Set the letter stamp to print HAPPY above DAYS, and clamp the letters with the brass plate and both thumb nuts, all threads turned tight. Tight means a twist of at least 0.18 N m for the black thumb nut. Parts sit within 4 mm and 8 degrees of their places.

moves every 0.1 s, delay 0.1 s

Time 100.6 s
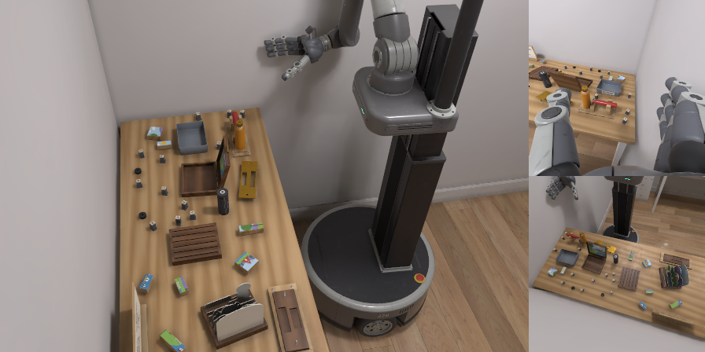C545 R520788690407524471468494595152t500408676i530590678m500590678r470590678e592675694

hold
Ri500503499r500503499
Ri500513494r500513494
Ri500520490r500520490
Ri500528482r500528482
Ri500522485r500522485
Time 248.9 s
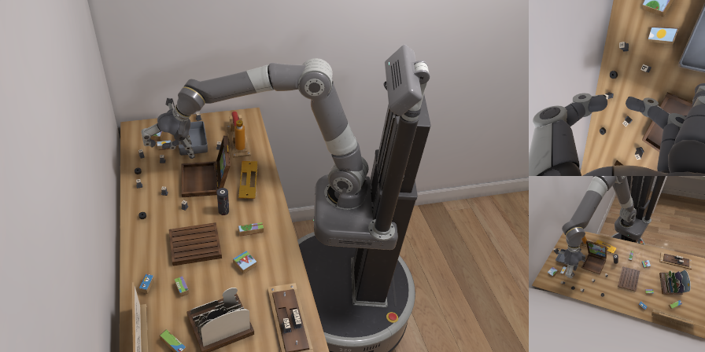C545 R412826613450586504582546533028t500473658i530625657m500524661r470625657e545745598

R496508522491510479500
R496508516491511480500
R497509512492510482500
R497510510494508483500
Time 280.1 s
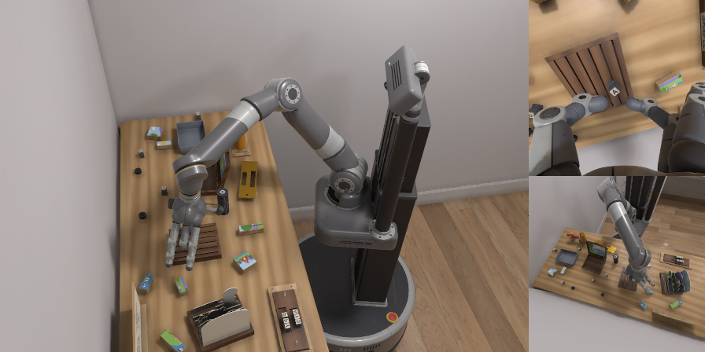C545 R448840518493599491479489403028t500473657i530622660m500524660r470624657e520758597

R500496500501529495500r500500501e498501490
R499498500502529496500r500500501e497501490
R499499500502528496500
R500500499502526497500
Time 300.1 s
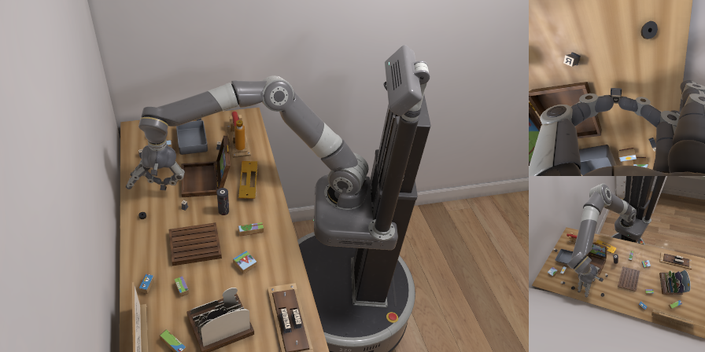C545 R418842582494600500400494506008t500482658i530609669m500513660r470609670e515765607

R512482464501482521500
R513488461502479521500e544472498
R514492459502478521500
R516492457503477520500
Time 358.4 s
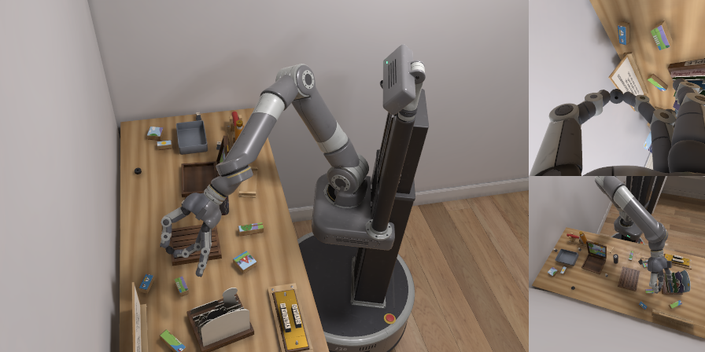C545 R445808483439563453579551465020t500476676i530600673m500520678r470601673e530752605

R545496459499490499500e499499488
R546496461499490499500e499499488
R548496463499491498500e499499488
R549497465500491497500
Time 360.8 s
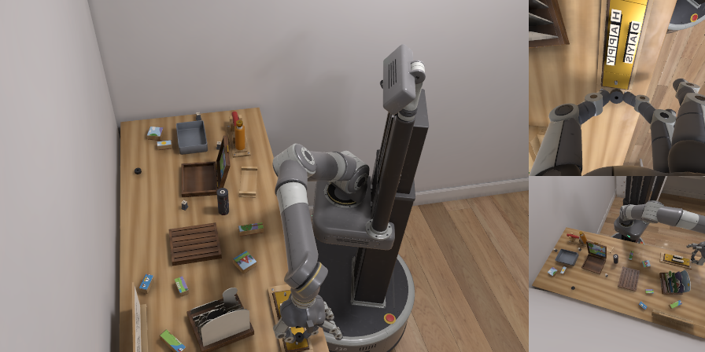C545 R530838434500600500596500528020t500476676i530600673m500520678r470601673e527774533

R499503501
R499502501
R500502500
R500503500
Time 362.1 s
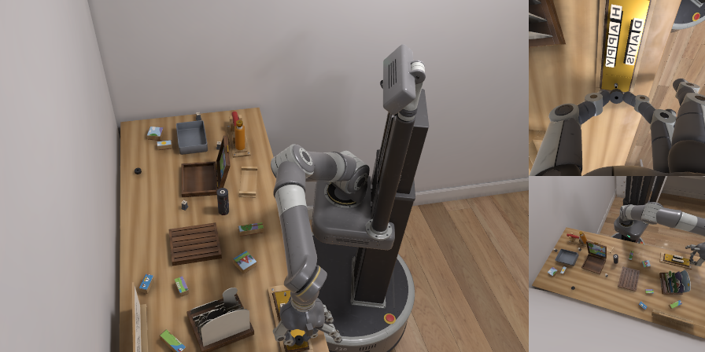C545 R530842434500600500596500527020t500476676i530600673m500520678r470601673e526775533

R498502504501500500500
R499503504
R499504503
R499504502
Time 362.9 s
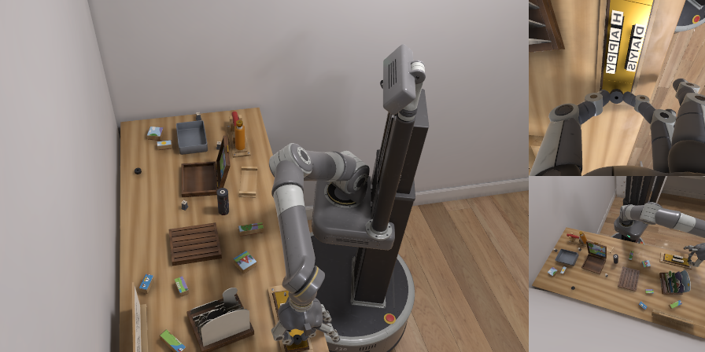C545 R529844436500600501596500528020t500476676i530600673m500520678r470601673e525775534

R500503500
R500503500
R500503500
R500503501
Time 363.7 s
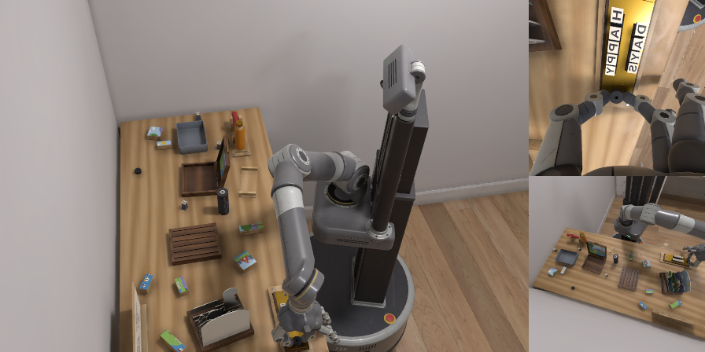C545 R529847436500600501596500527020t500476676i530600673m500520678r470601673e524775534

R501499500499502500500t500515494m500476490r500501500
R501499500499514500500t500519493i500499501m500471487r500498501
R501499500500527500500i500496502r500495502e500500500
R500499500500538500500i500494503r500494503
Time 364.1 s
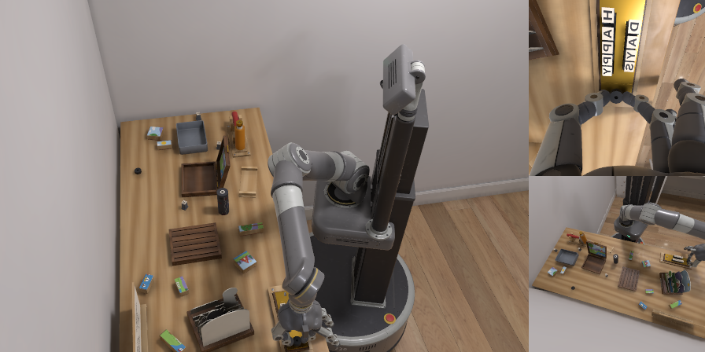C545 R529847436500600500599500513018t500477675i530601673m500519678r470601673e524775535

R500499500500545500500
R500499500500548500500i500497501r500497502
R500499500500549500500e503498499
R500499500500549500500
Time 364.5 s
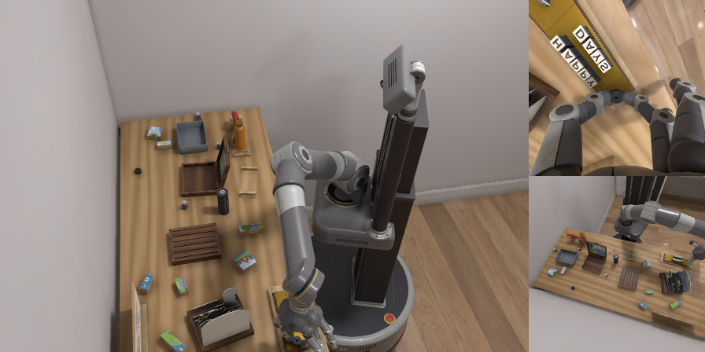C545 R529847436500600500585500447018t500477675i530596676m500519678r470596676e525774535

R500499500500549500500
R500499500500549500500
R500500500500549500500e503498500
R500499500500548500500
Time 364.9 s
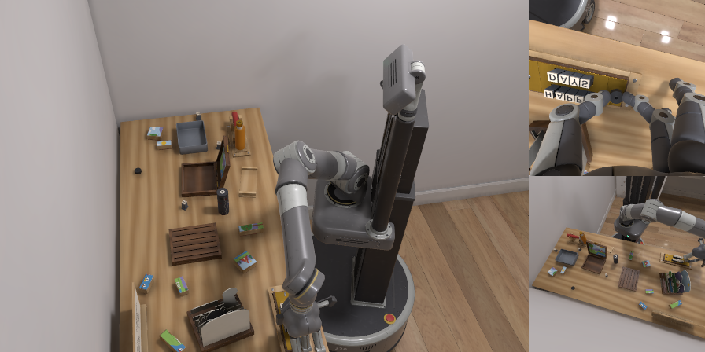C545 R529847436500600500525500403018t500477675i530595676m500519678r470595676e527772534

R499499500500548500500
R500499501500549500500
R500500501500549500500e504496501
R500500501500549500500
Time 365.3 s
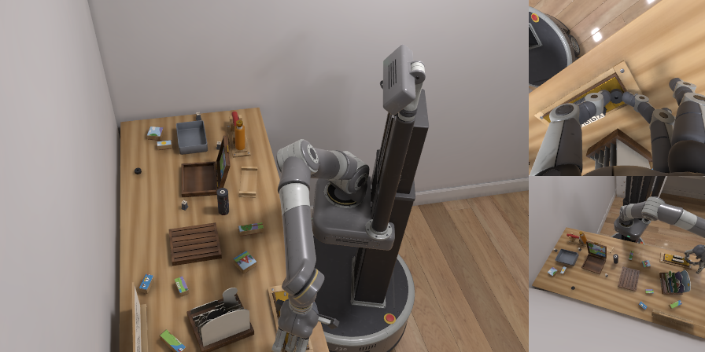C545 R529847436500600500452500412018t500477675i530595676m500519678r470595676e530771534

R500499501500549500500
R500499501500549500500
R500500501500547500500e504497501
R500499501500540500500
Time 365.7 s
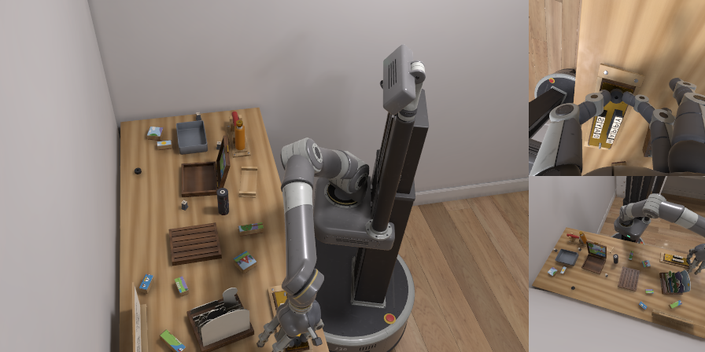C545 R529847436500600500405500469018t500478675i530595676m500519678r470595676e532769534

R500499501500531500500
R500500500499517500500
hold
R500499500500500500500
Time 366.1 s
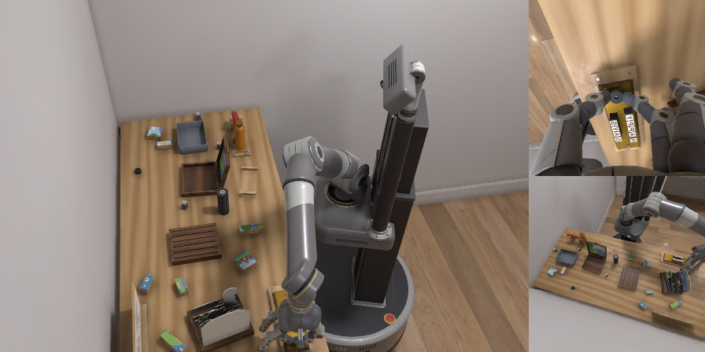C545 R529847436500600500400500507018t500477675i530595676m500519678r470595676e534767534

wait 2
Rt500514495i500499500m500478491
Rt500505499i500499500m500492498
Rt500499500i500501500m500501500
Rt500498500i500501500m500502500
Rt500497499m500503499
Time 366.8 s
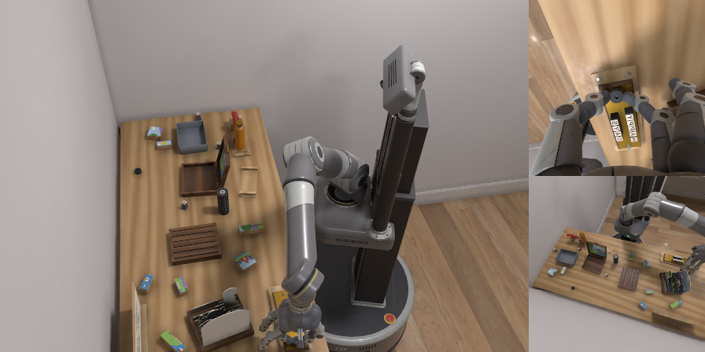C545 R529847436500600500400500507021t500476676i530595676m500521679r470595676e534767534

Rt500497499m500502499
Rt500497500m500502500
Rt500499500i500503498m500502500r500504498
R500500501500498500500i500515492m500502500r500516491
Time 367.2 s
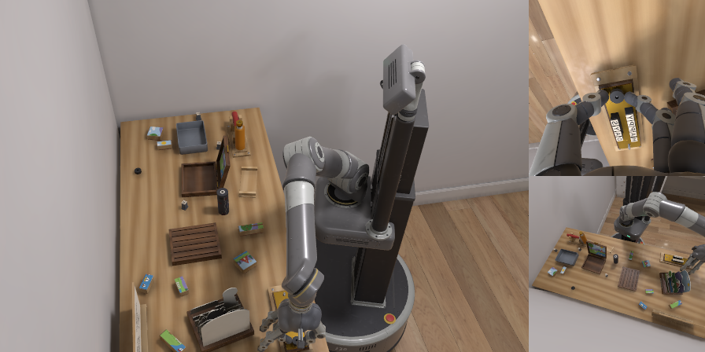C545 R529847436500600500400500507027t500473675i530596676m500523678r470595676e534767534

R500497501500486500500t500499500i500517491r500517491
R500494500500472500500i500521487m500501500r500516490
R500494500500461500500i500515489r500515489
R500496500500454500500i500511491r500511491e493505500
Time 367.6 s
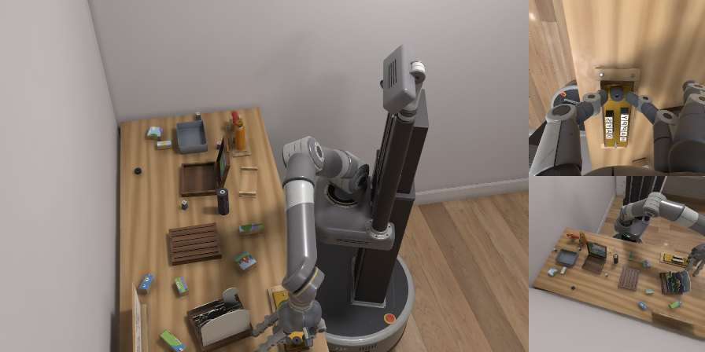C545 R529845436500600500403500477029t500473675i530615665m500525678r470613667e533768534

R500498500500452500500i500507494r500509492e491506500
R500500500500452500500r500505496
R501500500500451500500
R501500500500451500500
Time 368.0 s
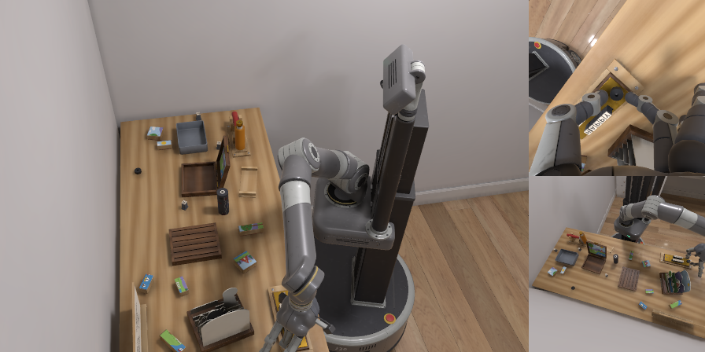C545 R529844436500600500444500417029t500473675i530624657m500525678r470624657e530769535

R500500500500452500500
R500500500500451500500e494506500
R500499500500451501500
R500500501500452500500
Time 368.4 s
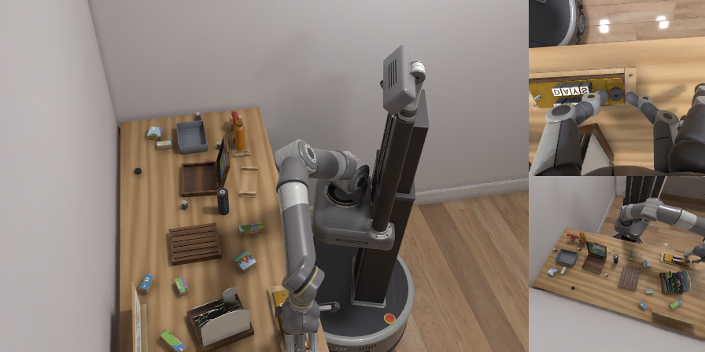C545 R529845436500600500517500401029t500473675i530624657m500525678r470624657e528771535

R501500501500452500500r500500499e494504500
R500500500500451500500
R500500500500451501500r500501499
R501502500500451500500
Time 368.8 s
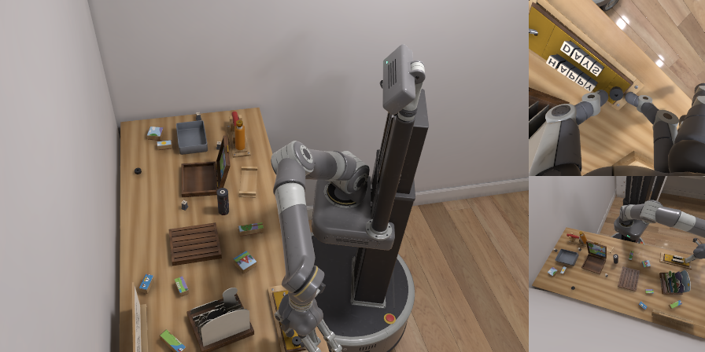C545 R529844436500600500580500439029t500473675i530624657m500525678r470624657e526773535

R500504501500455500500e494506500
R499505501500462500500e493506500
R500504500500472500500e496504500
R501502500500486500500
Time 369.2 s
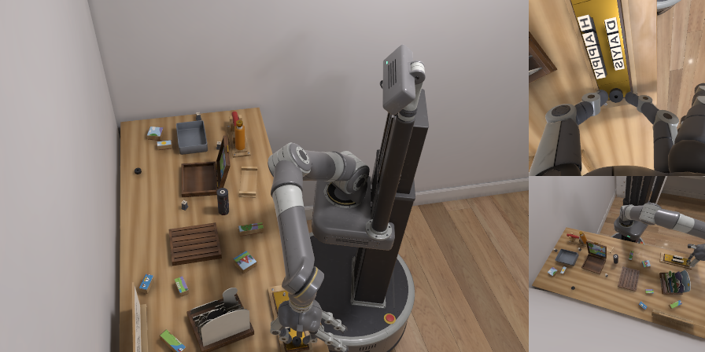C545 R529846436500600500600500499029t500473675i530624657m500525678r470625657e524775535

R501501500
hold
hold
R499500501t500504500m500496500
R499500501500503501500
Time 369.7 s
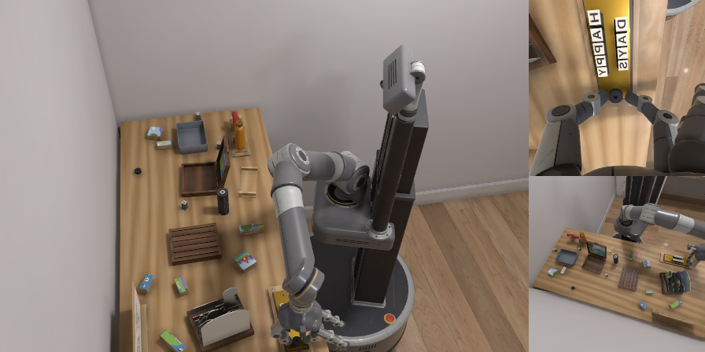C545 R529847436500600500600500506029t500473675i530624657m500525678r470625657e524775535

R500500500500515501500m500495500
R501500500500528500500t500504500m500495500
R500500500500539500500t500499500e513488500
R499500500500546500500t500502499m500496498r500499501e519484500
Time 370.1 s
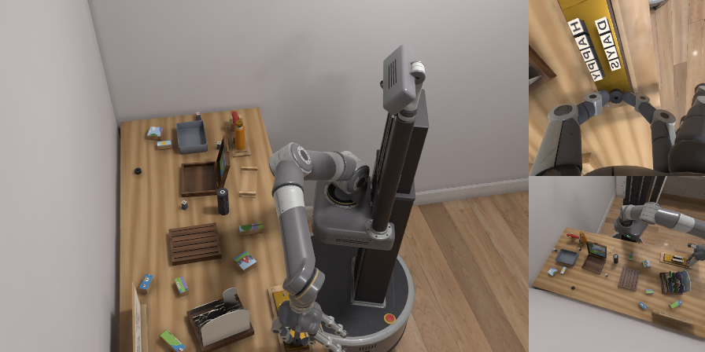C545 R529847436500600500597500476022t500476676i530624657m500521678r470625657e525774535

R500499500500548500500t500509497i500495505m500484494r500495504
R499500500500549500500t500517494i500493506m500475489r500493506
R499499501499549500500t500519493i500493506m500473488r500493506
R500499501499549500500i500492506m500473488r500492506
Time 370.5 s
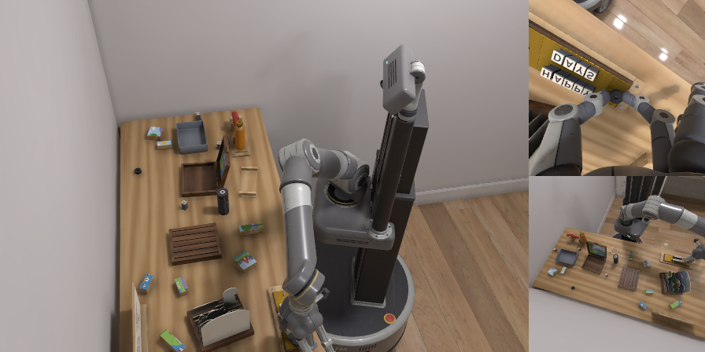C545 R529847436500600500555501416019t500477675i530620661m500519677r470620661e531770534

R500499500500549500500t500518493i500492506r500492506
R500499500500548500500i500492506r500492506e505498499
R500499500500548500500i500492505r500492505
R500499501500549500500i500492505r500492505
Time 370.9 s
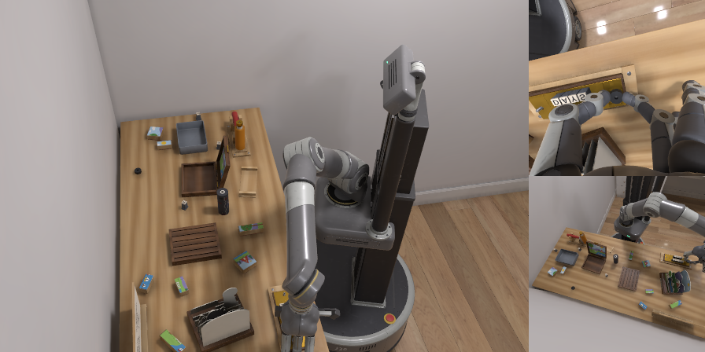C545 R529847436500600500483500401018t500477675i530611668m500519677r470611668e534768534

R500499501500549500500i500493504r500492505
R500499501499548500500i500493504r500492504
R500499500499548500500
R500499501500549500500i500495503r500496502e504497499
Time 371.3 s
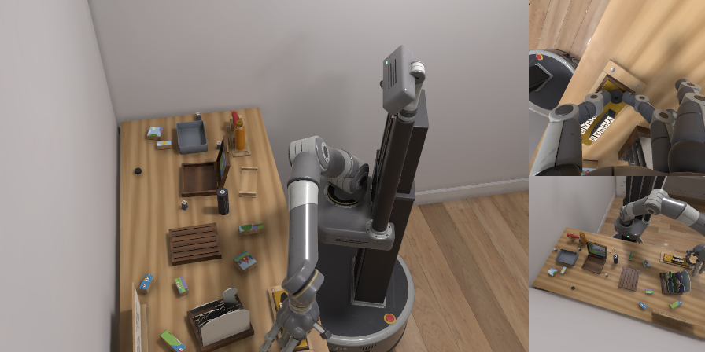C545 R529847436500600500420500440018t500477675i530602673m500519677r470601674e537766534

R500499501500546500500i500496502r500495502
R500499500500539500500
R500499500500528500500
R500499500500513500500
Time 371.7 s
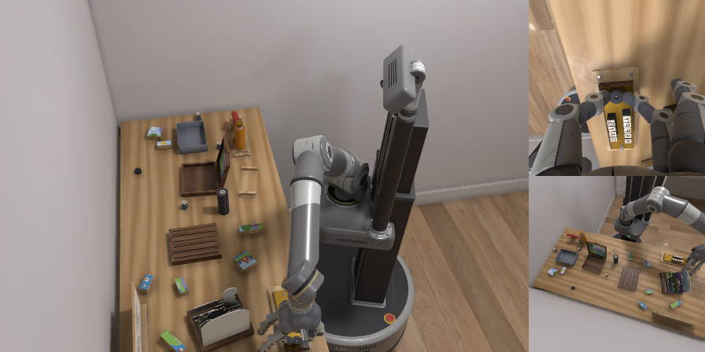C545 R529847436500600500400500500018t500477675i530598675m500519677r470596676e540764533

Ri500499500
R500499501500500500500
Ri500498500
Rt500511496i500499500m500483493
Rt500502499i500501500m500497499
Rt500499500m500501500
Rt500497500m500502500
Rt500497500m500502500
R500500500
Rm500501500
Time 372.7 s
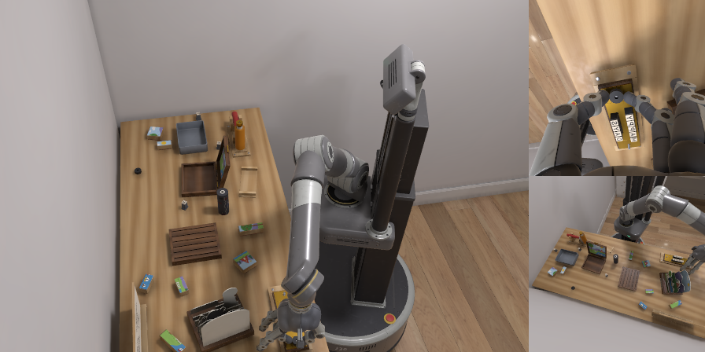C545 R529847436500600500400500507025t500474675i530597676m500522678r470595676e540764533

Ri500510494m500503500r500511494
R501499500500495500500i500517490r500517491
R501496500500481500500i500520487r500517490
R500494500500468500500i500516489r500516490
R499495500500459500500i500512491r500514490
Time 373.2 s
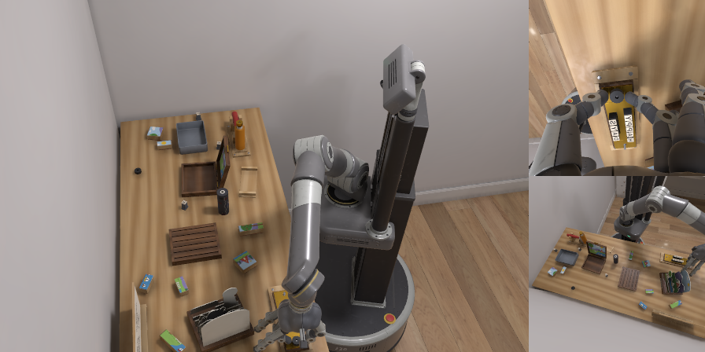C545 R529846436500600500400500494028t500473675i530612667m500524678r470609668e540764533

R500497500500453500500i500508494r500511492
R500498501500451500500
R500499500500451500500e490505501
R500500500500451500500i500501499r500502498
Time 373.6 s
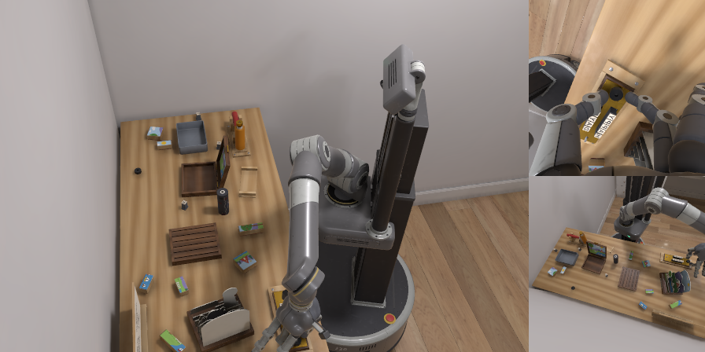C545 R529845436500600500427500432028t500473675i530623658m500525678r470623659e538765534

R500501500500451500500i500502498r500501499
R501500501500451500500
R501499500500451500500
R500500500501452500500i500503497
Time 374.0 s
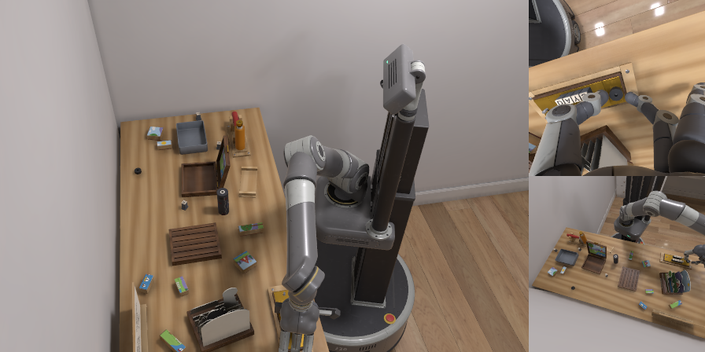C545 R529845436500600500495500400028t500473675i530623659m500525678r470624657e534767535

R500500500500452500500e492507500
R500500501500451500500
R500499501500451500500
R501501500500451500500
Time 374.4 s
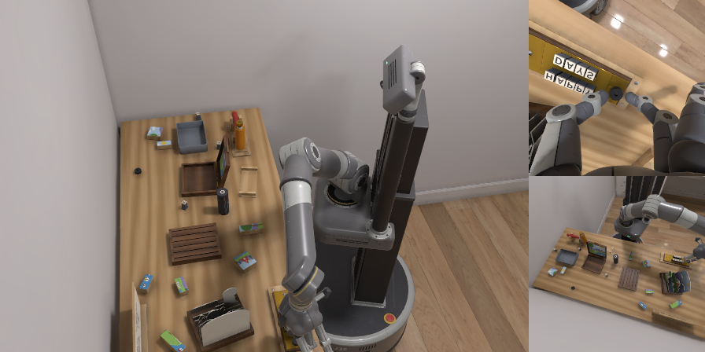C545 R529845436500600500564500423028t500473675i530623659m500525678r470624657e531769535

R500503500500451500500
R500504501500456501500
R501505501500464501500e493505500
R500504500500477500500
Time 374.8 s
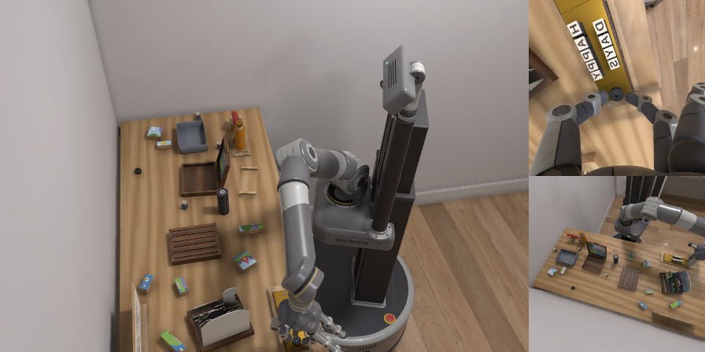C545 R529846436500600500599500486028t500473675i530623659m500525678r470624657e529770535

R499502500500491500500
hold
hold
Ri500502498
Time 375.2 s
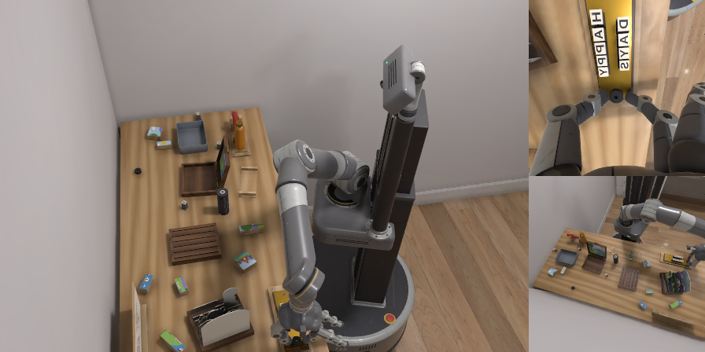C545 R529847436500600500600500507028t500473675i530623659m500525678r470624657e527772535

Rt500504500m500495500
R500500501500502499500
R500500501500514499500
R500500500500528500500t500498500m500495500
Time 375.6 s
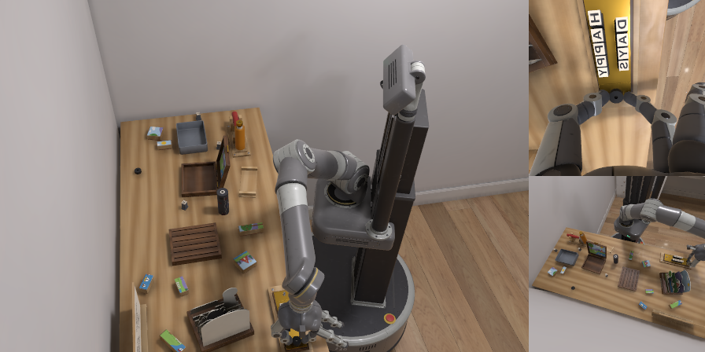C545 R529847436500600500600500503022t500475675i530622660m500521678r470624657e527772535

R501500500500539500500t500502499m500495498e513491498
R500500500500546500500t500510497i500500499m500485494r500495505
R500499500500549500500t500518494i500496503m500476489r500493506
R499499500500549500500t500519493i500493506m500474488r500493506
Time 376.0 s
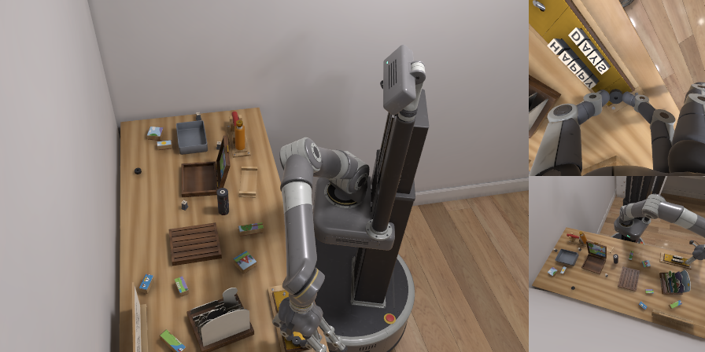C545 R529847436500600500583500444020t500476675i530620662m500519677r470623659e532769535

R500499500500549500500t500518493i500494505m500473488r500492506
R500499500500549500500t500518493i500495503r500492506
R500499500500549500500i500496503r500492506
R500499501500549500500i500497502r500492505e504496500
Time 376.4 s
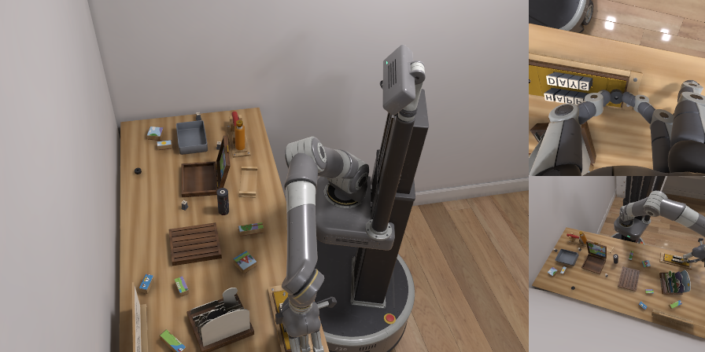C545 R529847436500600500521500402018t500477675i530609669m500519677r470613666e535767534

R500499501500548500500r500492505
R499499501500549500500
R500499501500549500500r500493504
R500499501500549500500i500498501r500494503
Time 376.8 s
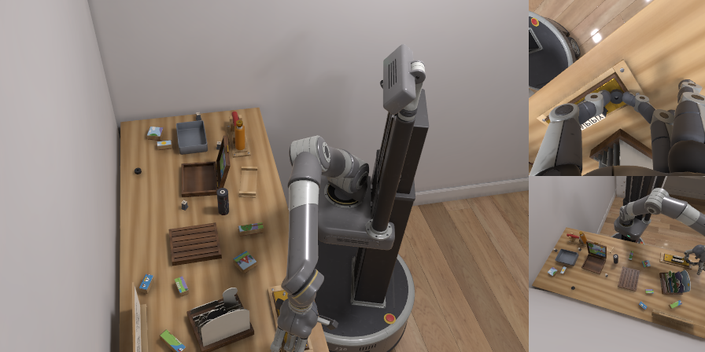C545 R529847436500600500448500415018t500477675i530608670m500519677r470605672e538765533

R500499501500549500500
R500499501500549500500i500498501r500496502
R500500501500546500500i500497502r500496502
R500499501500539500500
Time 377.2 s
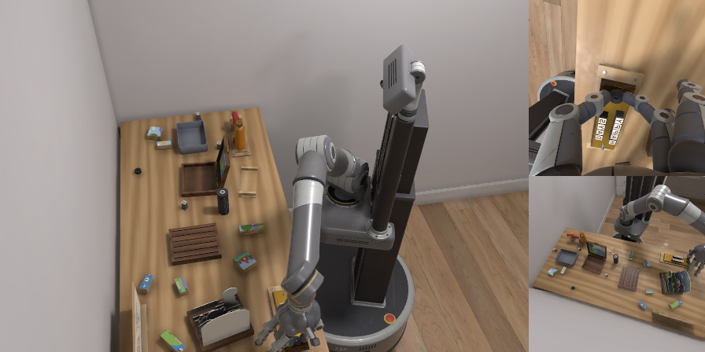C545 R529847436500600500404500473018t500478675i530606671m500519677r470599675e542763533

R500499501500528500500e502499501
R500499501500513500500
R500499501500503500500i500501499r500498500
hold
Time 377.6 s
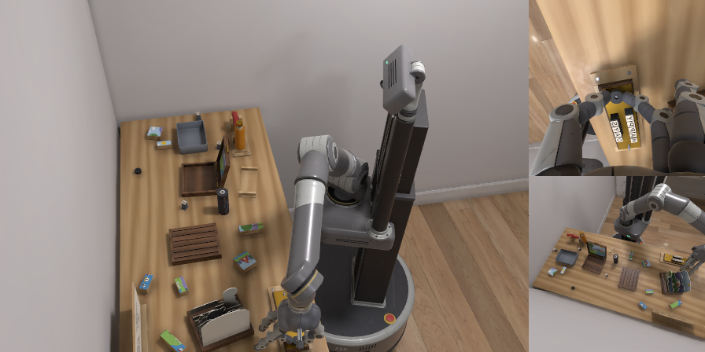C545 R529847436500600500400500507018t500477675i530604673m500519677r470596676e543763533

hold
Rt500511496i500499500m500483493
Rt500502499i500499501m500497499r500501500
Rt500499500m500501500
Rt500497500m500502500
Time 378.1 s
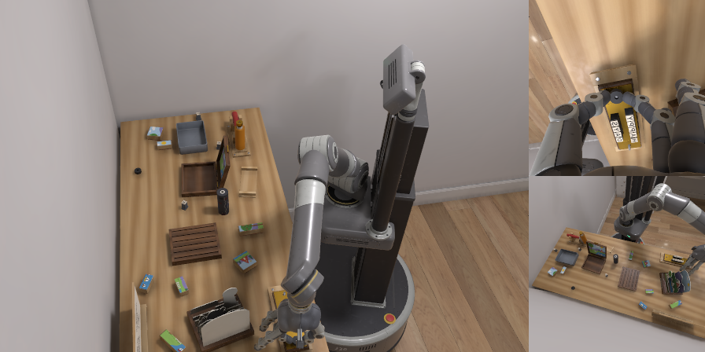C545 R529847436500600500400500507020t500477675i530604672m500520678r470595676e543763533

Rt500497500m500502500
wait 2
Ri500506496m500502500r500508496
R500499500500495500500i500513491r500518490
R500496500500481500500i500514490m500502500r500520488
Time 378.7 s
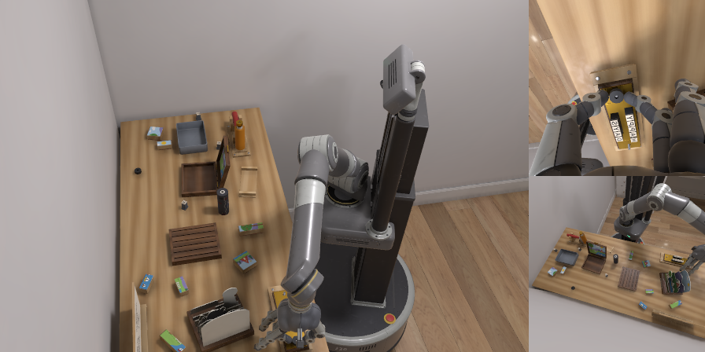C545 R529847436500600500400500507026t500474675i530604673m500523678r470597675e543763533

R500494500500468500500i500514489m500502500r500518488
R500495500500458500500t500499500r500513490
R500497500500453500500i500507494r500509493
R500499500500451500500
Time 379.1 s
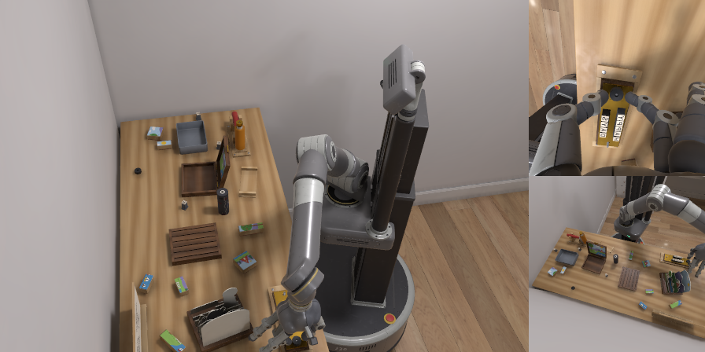C545 R529845436500600500407500463028t500473675i530620661m500525678r470619662e542763533

R500500500500451500500r500503498
R501500500500451500500i500501499
R501500500500451500500i500501499e490505502
R500500501500451500500r500502498
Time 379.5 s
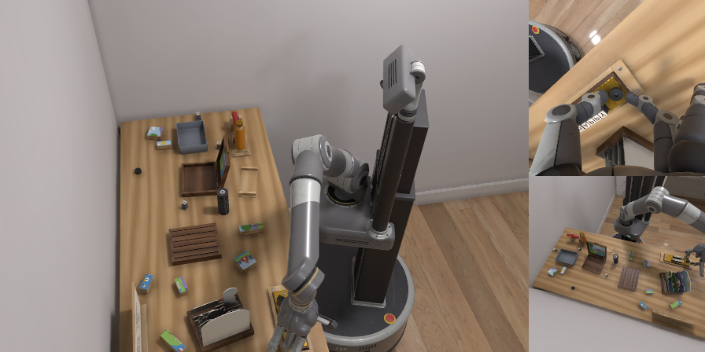C545 R529845436500600500458500409029t500473675i530624658m500525678r470623658e539764534

R500500500500451500500
R501499500500451500500
R500499500500451500500
R500500501500451500500
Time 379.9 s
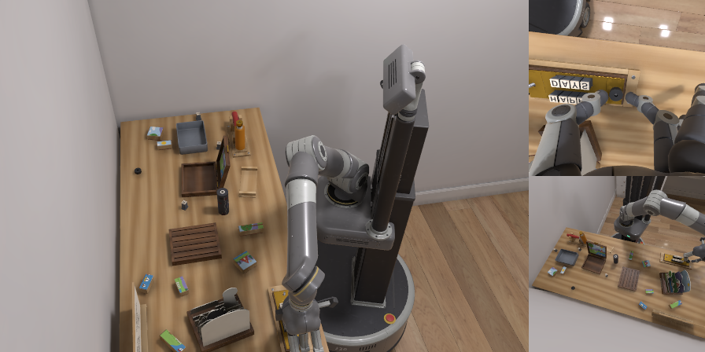C545 R529845436500600500532500405029t500473675i530625657m500525678r470623659e535766534

R501500500500451500500
R501501501500451500500e491506500
R499503501500451501500
R499504501500456501500
